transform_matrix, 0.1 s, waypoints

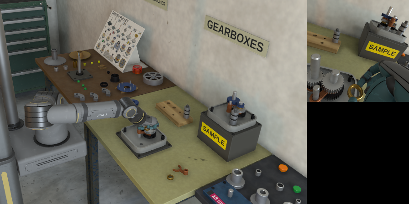R 402 -207 106, 12 38 -92, 94 -35 -2, 12, tips 14 21 91, 14 56 92, 5 37 58. Base. Camera -259 -1198 947, 49 71 -51, 84 -53 6
matrix: 0.324 0.938 0.123 0.402 0.857 -0.346 0.382 -0.207 0.401 -0.018 -0.916 0.106; gripper: 0.012; thumb: 0.014 0.021 0.091; index: 0.014 0.056 0.092; middle: 0.005 0.037 0.058
base: 0.000 0.000 0.000

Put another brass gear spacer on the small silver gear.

matrix: 0.322 0.938 0.126 0.440 0.856 -0.345 0.385 -0.152 0.405 -0.016 -0.914 0.146; gripper: 0.010; thumb: 0.014 0.023 0.090; index: 0.015 0.053 0.091
